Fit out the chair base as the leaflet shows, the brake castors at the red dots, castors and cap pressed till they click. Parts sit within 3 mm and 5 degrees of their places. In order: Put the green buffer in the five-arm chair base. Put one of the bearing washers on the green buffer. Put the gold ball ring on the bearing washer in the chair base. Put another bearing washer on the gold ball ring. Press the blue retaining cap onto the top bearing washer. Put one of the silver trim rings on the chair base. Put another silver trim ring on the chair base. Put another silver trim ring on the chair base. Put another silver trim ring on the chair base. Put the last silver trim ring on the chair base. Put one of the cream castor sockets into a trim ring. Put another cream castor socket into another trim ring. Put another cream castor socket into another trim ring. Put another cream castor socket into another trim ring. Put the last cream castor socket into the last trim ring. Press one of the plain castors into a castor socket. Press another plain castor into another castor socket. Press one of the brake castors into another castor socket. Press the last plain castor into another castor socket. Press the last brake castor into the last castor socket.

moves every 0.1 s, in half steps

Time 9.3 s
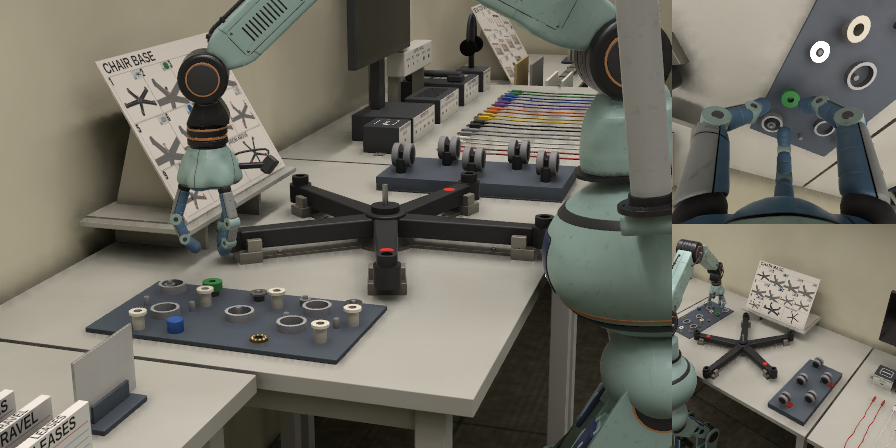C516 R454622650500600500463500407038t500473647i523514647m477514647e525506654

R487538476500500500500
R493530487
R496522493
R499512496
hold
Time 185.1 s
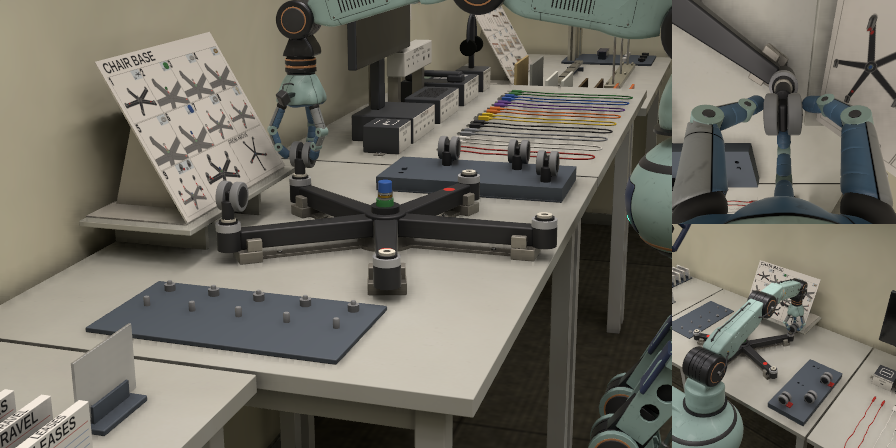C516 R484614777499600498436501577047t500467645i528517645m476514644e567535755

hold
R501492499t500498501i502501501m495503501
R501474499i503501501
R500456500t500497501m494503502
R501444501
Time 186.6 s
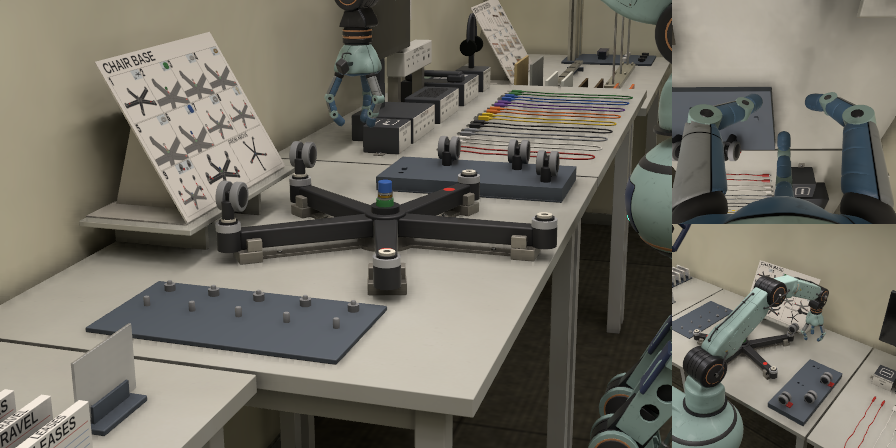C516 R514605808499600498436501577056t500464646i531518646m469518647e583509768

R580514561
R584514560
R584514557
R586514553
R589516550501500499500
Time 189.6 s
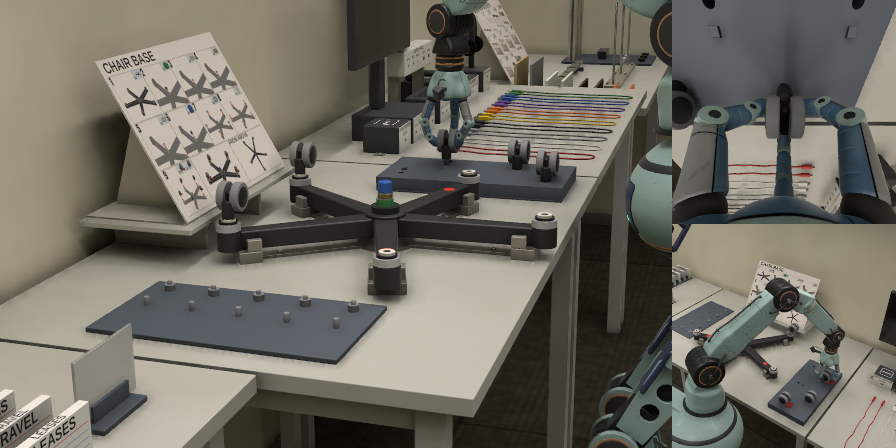C516 R561621834500600500436500576037t500473645i523515646m479512645e601501784

R503452475
R505460448499500499500
R506468424
R508472408
R511476402499498499500i464474473m533482478
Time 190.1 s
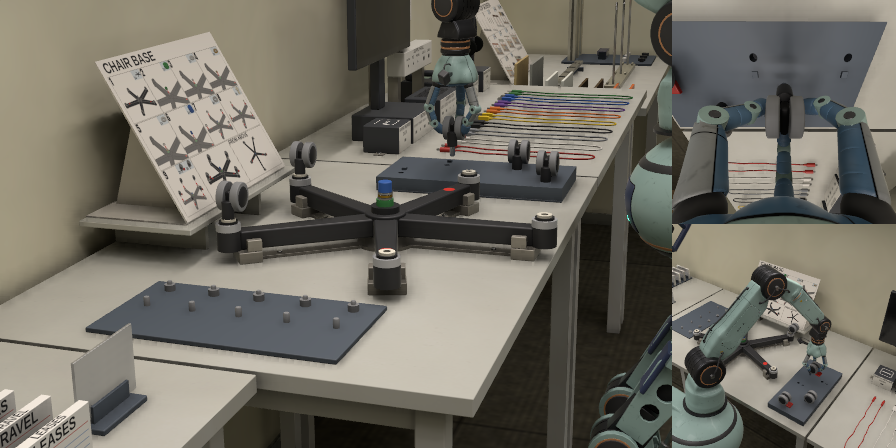C516 R562611816500600500435500576037t500473645i523515646m479512645e605488773

R511482402
R511484402
R511482400497500500500
R509482401
R509486407
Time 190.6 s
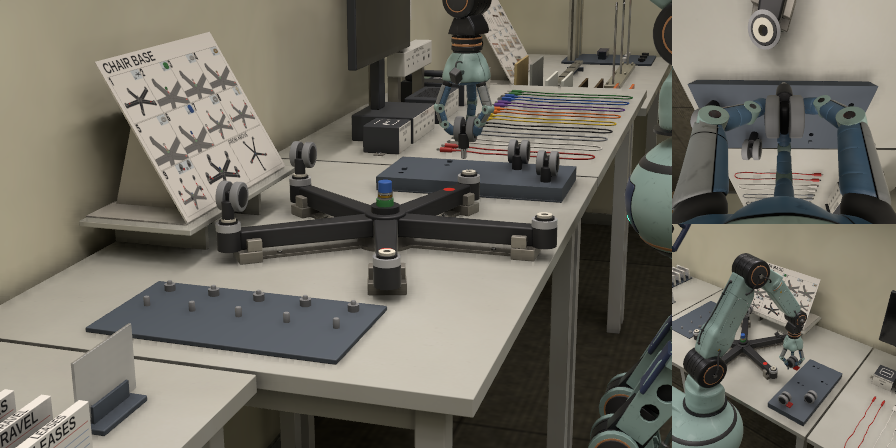C516 R565607792500600500435500576037t500473645i524515646m480512645e610478758

R509490415497498500500
R506496435i464474473
R503502458
R502504479
hold
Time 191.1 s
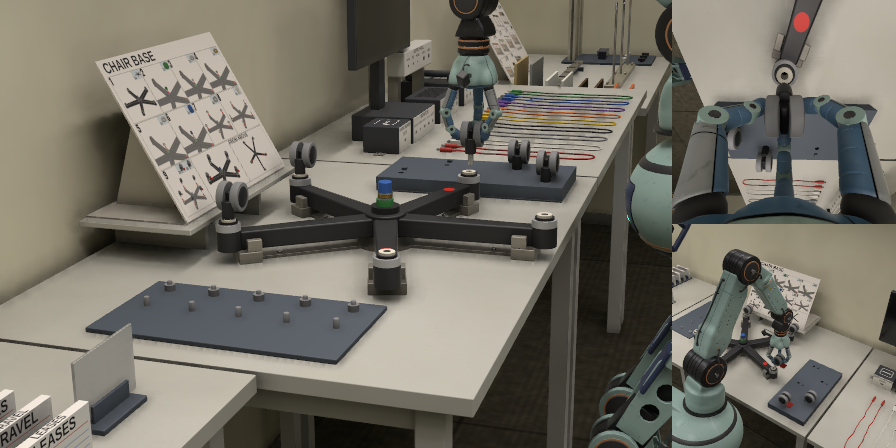C516 R566607776500600499434501575037t500473645i524514646m480512645e612474751

Rt500531484i464473472m532482479
hold
R500500500
R497504494497502503500
R494510489496502504500
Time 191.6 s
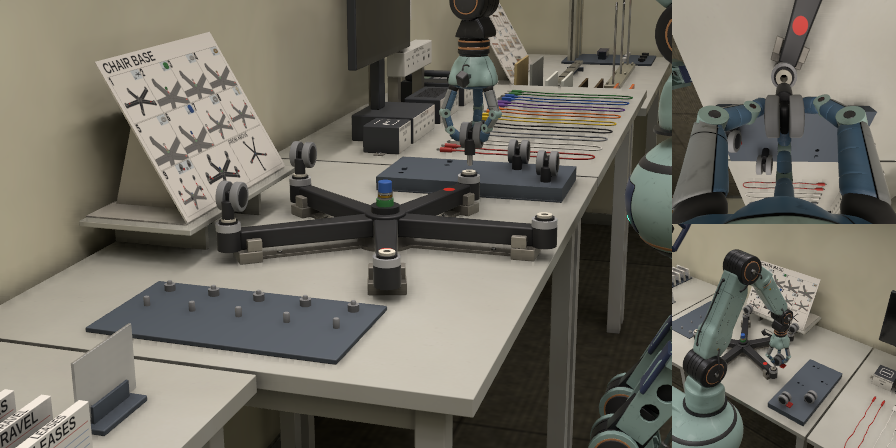C516 R566607775498600497435501576036t500473645i525514646m480512645e612474751

R496510490
R499508493m531482480
R500508497
R500508500
R500514500
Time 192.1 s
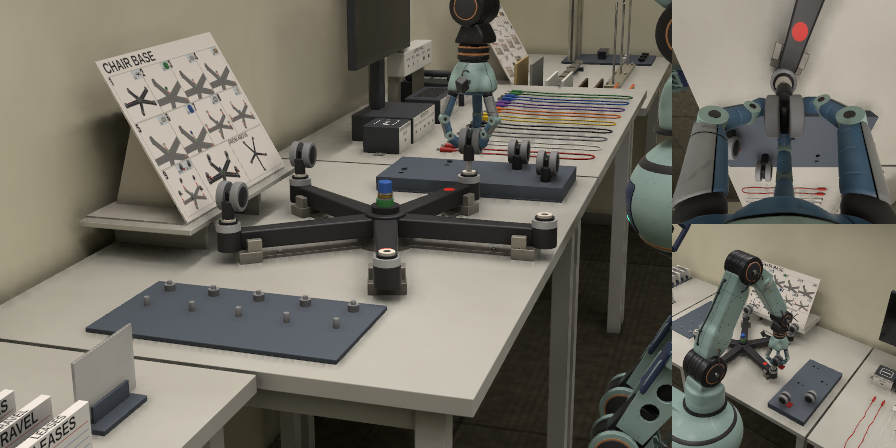C516 R565610774498600497435501576037t500473645i525514646m480512645e610475752

R500518500
hold
Ri464473472m530483480
R500500500
hold
R500500500
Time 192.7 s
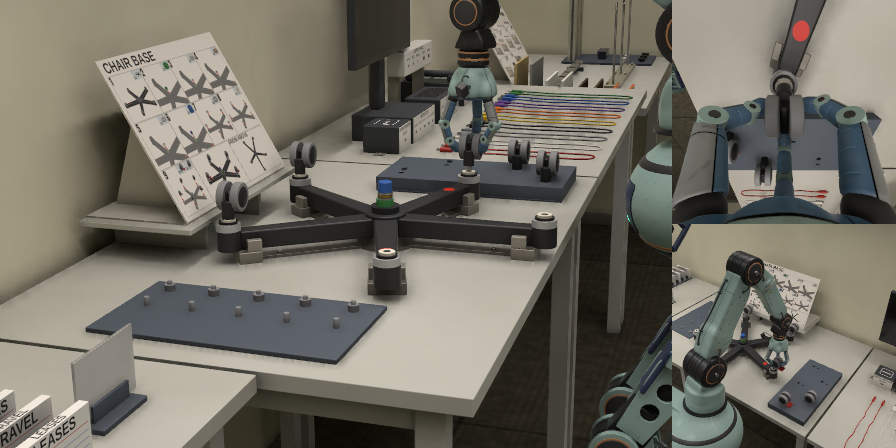C516 R565612774498600497435501576037t500473645i525514646m480512645e608477753

hold
R500504500t501531484m529483481
R500514500501502499500
R500520500
R500520500
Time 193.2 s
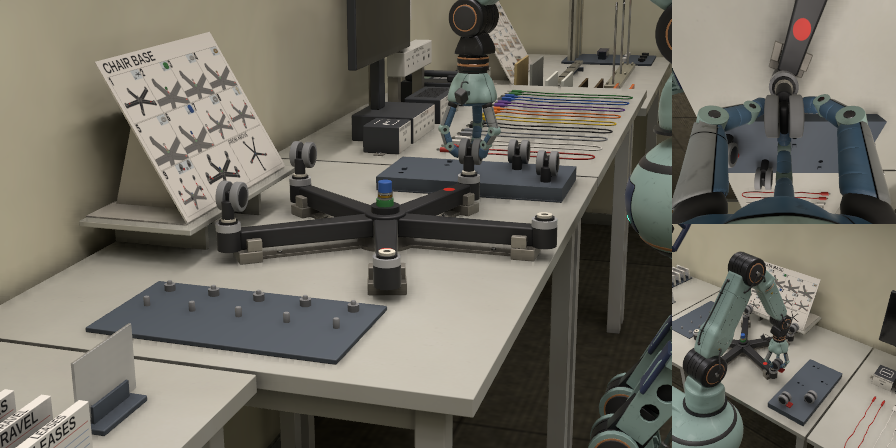C516 R565615774499600497436501576036t500472645i525513646m480512645e607478753

R500516500
R500522500t501531484m528483483
R500522500i462479474m533480476
R500522500
R500516500
R500504500
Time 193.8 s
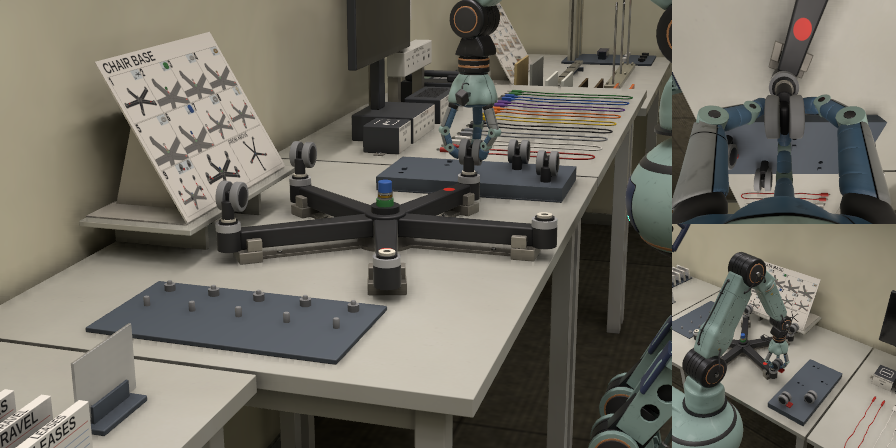C516 R565615774498600497435501576036t500473645i524514645m481512644e606478754

R500498500
R499494501
R499492501
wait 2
Rt500517493i479488490m518489490
Rt500501500i499500500m501500500
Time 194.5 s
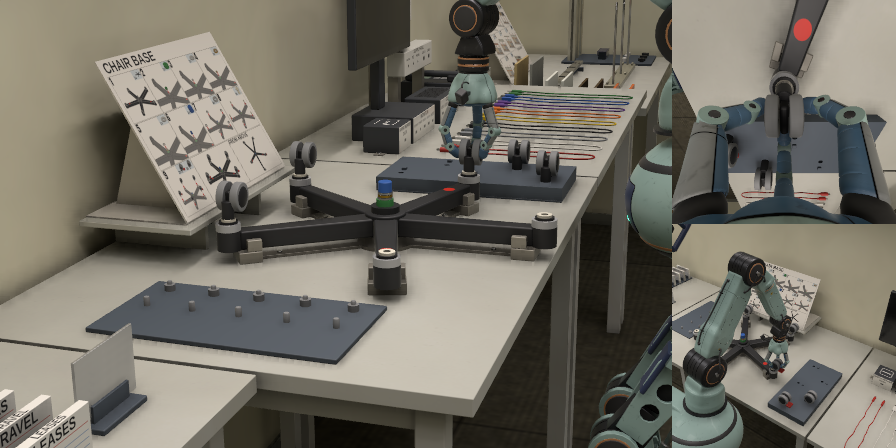C516 R565615774499600497435501576037t500472646i525514646m480512645e607478753

Rt500498500i502501500m498501500
Rt500496500i503502500m497502500
Rt500495500i504503500m492505500
Rt500494500i505503500m491506500
Rt500495500i503502500
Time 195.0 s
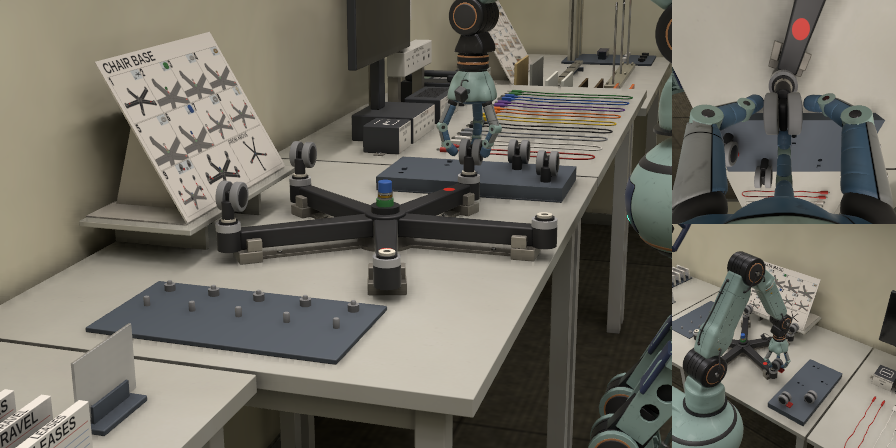C516 R565614774498600497436501576053t500465646i530518646m472517646e607478753

Rt500499500m496502501
R501490499t500500501i501500500m498501501
R501472499t500501500
R501454501
R501444504
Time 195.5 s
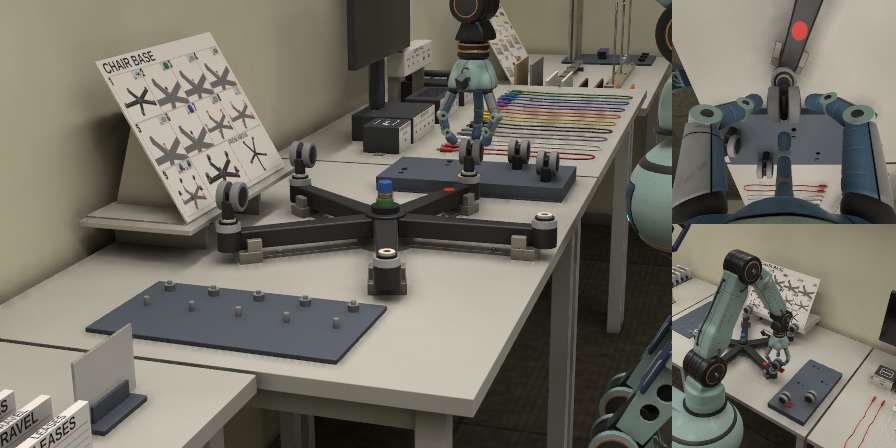C516 R565607774498600497436501576056t500464646i531518646m469519647e611475751

R510452516
R524474538501500499500t500499500
R538494561
R549510578
R556520585501500499500
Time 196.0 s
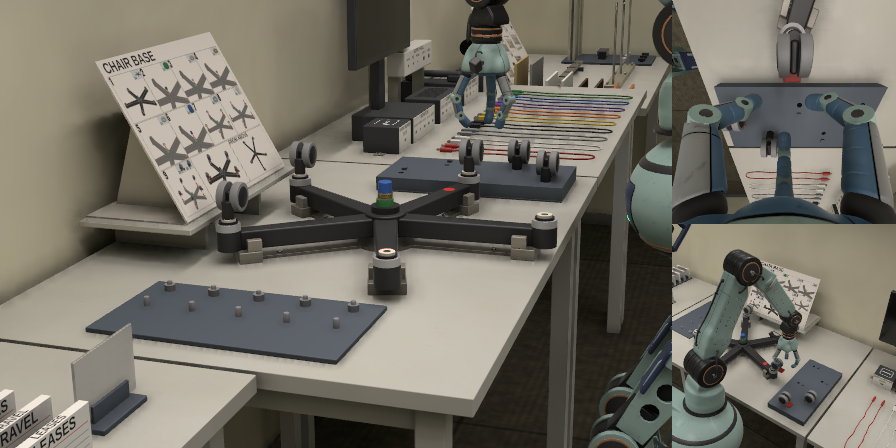C516 R573603786499600498435501576057t500463646i531518646m468519647e617472754

R557522590
R557524590
R557526590504500499500
R556528585
R552528581
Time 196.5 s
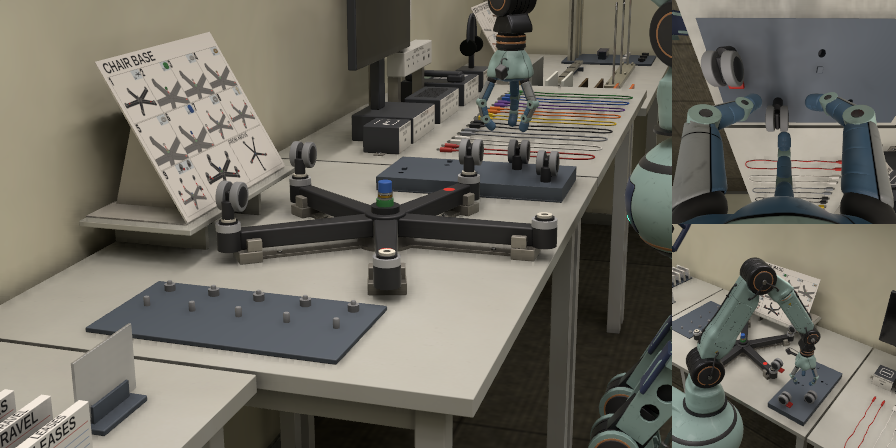C516 R590610812499600499435500576057t500463646i531518646m468519647e618477767

R542526565
R531524548
R518518527
R507508510
hold
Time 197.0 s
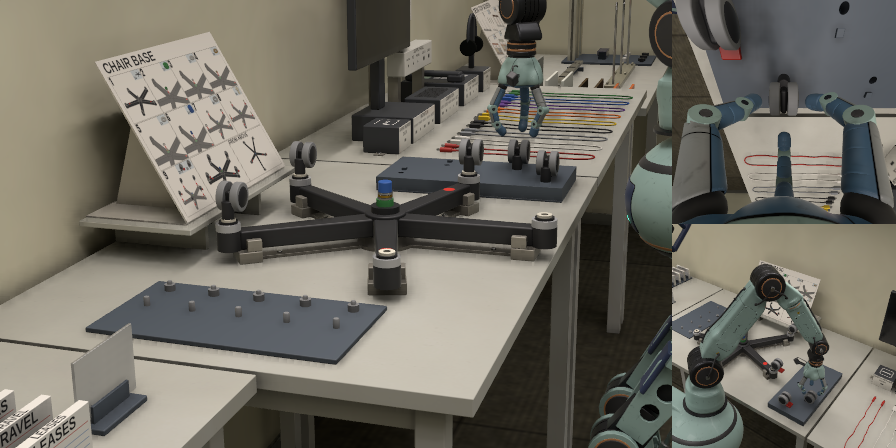C516 R596614821500600499435500576057t500463646i531518646m468519647e619481776

R499500499501500499500
R500500500
hold
R500508500
R500522500500502500500
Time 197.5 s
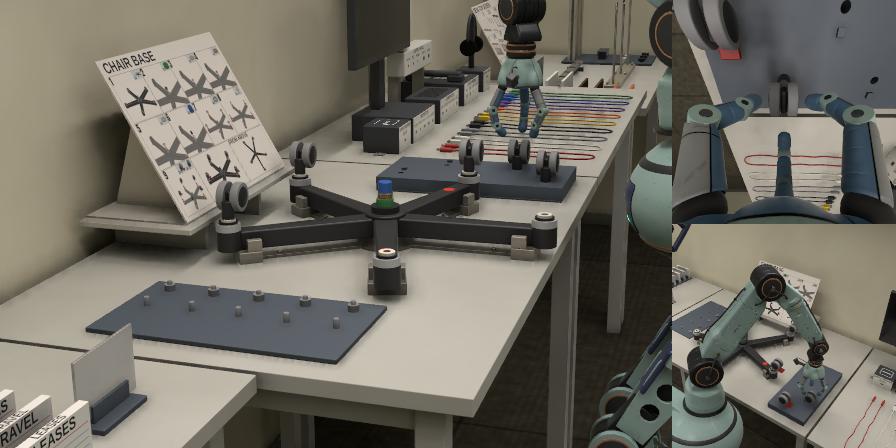C516 R596615821500600500436500576057t500463646i531518646m468519647e619482776

R500534500
R500542500
R500538500
R500530500
R500520500t500511500i490494500m510494500
